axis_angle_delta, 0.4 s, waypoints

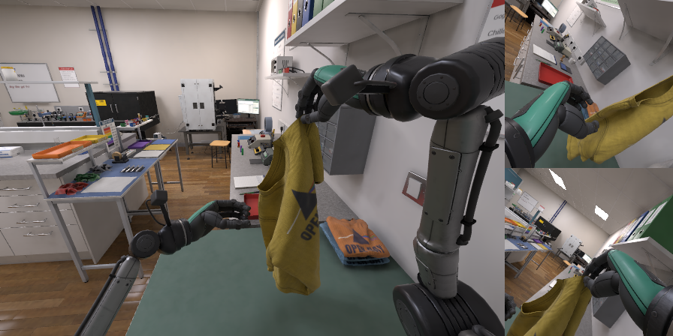R 471 -142 1442, 69 16 -71, 69 17 71, 0, tips 16 48 121, 22 59 125, 4 57 123, -12 54 122, -27 56 109. L 512 -27 1201, -7 -99 -12, -100 7 0, 36, tips 15 -21 124, 21 -72 125, 4 -73 125, -12 -73 121, -27 -74 109. Base. Head -5 22. Camera 97 -8 1502, 92 -8 -38, -9 -100 0

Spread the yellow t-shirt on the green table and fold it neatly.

right position: 0.0 0.0 0.0; rotation: 0.32 0.85 -0.43 0.4; thumb: 0.1 1.6 -0.8; index: -0.2 -1.5 -0.6; middle: 0.0 -0.3 -0.1; ring: 0.0 0.0 0.0; little: 0.0 0.0 0.0
left position: 0.0 -2.6 0.5; rotation: -0.13 0.02 0.99 9.7; gripper: 3.6; thumb: 0.0 0.0 0.0; little: 0.0 0.0 0.0
base: 0.0 0.0 0.0
head: -0.1 0.0
